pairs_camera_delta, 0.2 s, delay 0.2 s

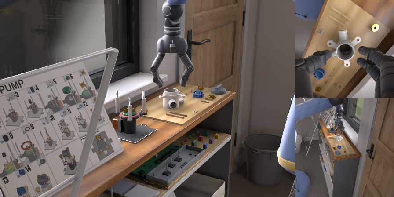R 89 -65 1640, 0 95 31, -100 -2 8, 62, tips 0 -43 177, 15 41 178, -15 41 178. Camera 1427, 0 -95 -32

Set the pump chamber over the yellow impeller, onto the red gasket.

position x=+1 y=+0 z=+3 rotation rx=+0.4 ry=+0.5 rz=+0.1 thumb thumb_x=+0 thumb_y=+0 thumb_z=+0 index index_x=+0 index_y=+0 index_z=+0 middle middle_x=+0 middle_y=+0 middle_z=+0
